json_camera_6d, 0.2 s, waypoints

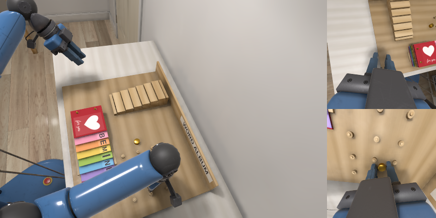R -29 243 647, -15 55 82, 76 -47 45, 30. L -320 -193 744, 45 50 74, 0 83 -56, 24. Base. Camera 692, 14 -55 -82
{"right": {"position": [-0.029, 0.243, 0.647], "rotation": [-0.638, -0.685, 0.350, 0.756, -0.472, 0.453], "gripper": 0.030}, "left": {"position": [-0.320, -0.193, 0.744], "rotation": [0.895, -0.252, -0.369, 0.003, 0.829, -0.560], "gripper": 0.024}, "base": [0.000, 0.000, 0.000]}

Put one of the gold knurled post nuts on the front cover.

{"right": {"position": [-0.029, 0.243, 0.647], "rotation": [-0.638, -0.685, 0.351, 0.756, -0.473, 0.453], "gripper": 0.000}, "left": {"position": [-0.320, -0.193, 0.744], "rotation": [0.895, -0.252, -0.369, 0.002, 0.829, -0.560], "gripper": 0.024}, "base": [0.000, 0.000, 0.000]}
